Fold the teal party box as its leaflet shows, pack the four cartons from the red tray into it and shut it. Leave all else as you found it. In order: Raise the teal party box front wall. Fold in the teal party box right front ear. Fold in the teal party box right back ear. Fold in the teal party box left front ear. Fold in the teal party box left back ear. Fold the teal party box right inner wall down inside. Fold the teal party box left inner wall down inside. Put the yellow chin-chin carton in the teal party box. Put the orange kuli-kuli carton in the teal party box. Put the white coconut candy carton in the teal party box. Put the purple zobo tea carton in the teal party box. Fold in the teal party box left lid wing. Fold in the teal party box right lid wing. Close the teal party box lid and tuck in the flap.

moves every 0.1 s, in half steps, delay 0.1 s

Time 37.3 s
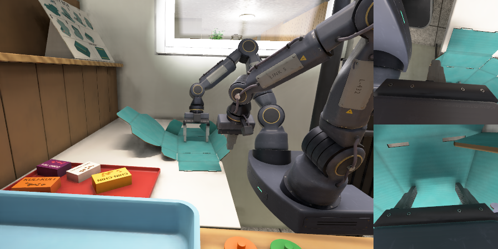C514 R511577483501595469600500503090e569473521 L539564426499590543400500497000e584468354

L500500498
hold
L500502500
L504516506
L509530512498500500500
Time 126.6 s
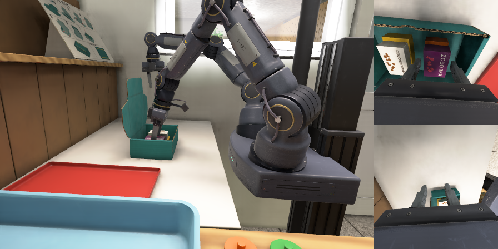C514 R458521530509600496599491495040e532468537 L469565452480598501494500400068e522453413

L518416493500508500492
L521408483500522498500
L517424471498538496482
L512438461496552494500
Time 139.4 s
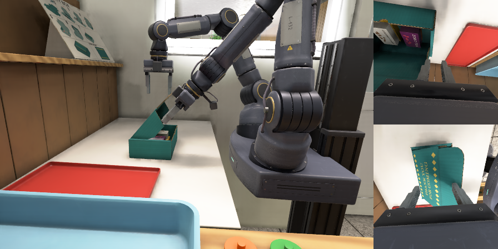C514 R471521468500600500600500495075e539446503 L480540425434575504497502400025e565436399

L475504441503504486500
L465506476505504482500
L460508494505504480500
L460506498505506480500
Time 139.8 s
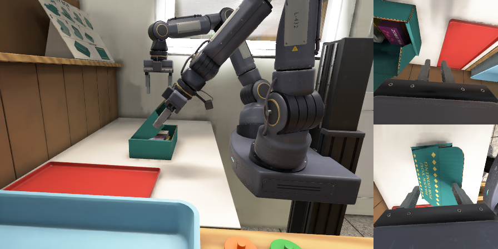C514 R471521468500600500600500495075e539445503 L473541415443581508495506400036e553437383

R508506500 L456508500507506476516e437518473
R518516499 L446514507510508469500e425522490
R526524499 L439518515512510465500e412530500
R530530498 L437520529514510465512e404538507
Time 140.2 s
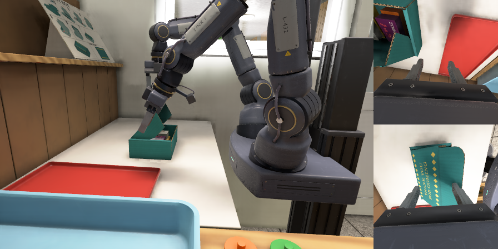C514 R473524468500600500600500495075e540445503 L462543415461591515492513401057e537441379

R536538498 L441526553514508467500
R538544498 L444532575515506471511
R536548500 L450536591515504475500
R532548500 L461534594513504479510
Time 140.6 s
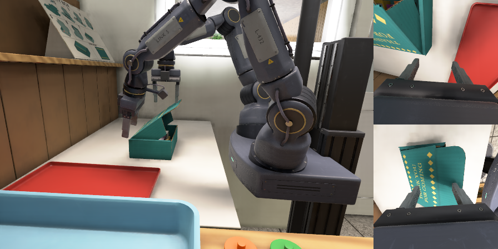C514 R480532468500600500600500495075e543444504 L449550428484595526491525404080e516453386

R530550500 L467534592511502483500
R526552499 L474536583509500488500
R522556499 L486538573506500494500
R518554499 L497538566
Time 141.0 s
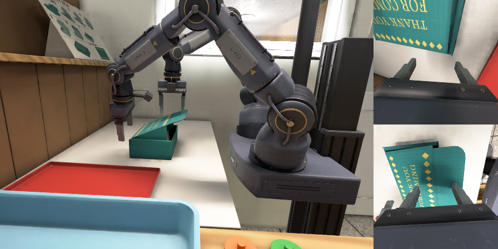C514 R485544467500600500600500495075e541445504 L442558447496594534494533406090e504465396

R514548499 L501536560502500500500
R512544499 L504530546
R508540500 L501514520
R506528500 L502502504
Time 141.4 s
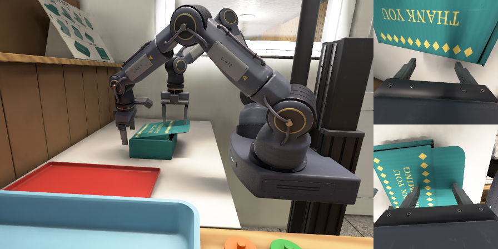C514 R488554467500600500600500495075e537446503 L442565458497594534494534406090e501470402

R504514500
hold
hold
R504506498500500498503 L506502500
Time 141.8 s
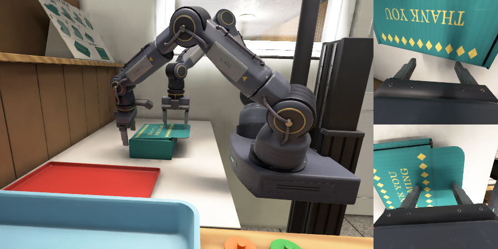C514 R488557467500600500600500495075e536447502 L442565458497594535494534406090e501469402

R506512498 L510506498
R504516500501500512500 L512508497
R502514500501500526500 L512508497
R502510500502500534500 L512508499
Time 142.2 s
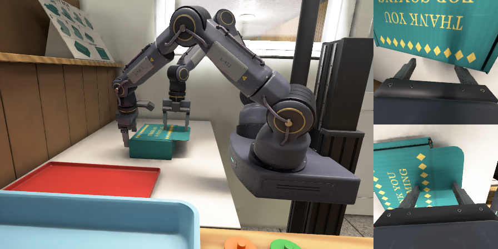C514 R489560467492600501600508495078e537446501 L444567458497594535494534406090e501469401

R500512500502500534496 L512508499
R496512500502500534500
R494512500502500534494
R496512500502500530500 L502500498
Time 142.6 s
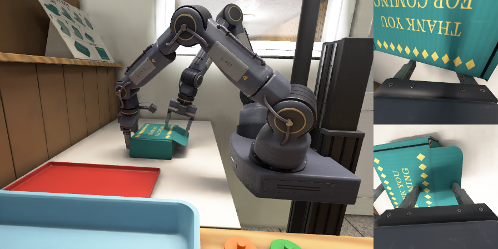C514 R488562467468595502595532495072e543442494 L446568458497594535494534406090e501469401

R496510498501500526500
R496510498501500522500
R500506498501498514500
hold
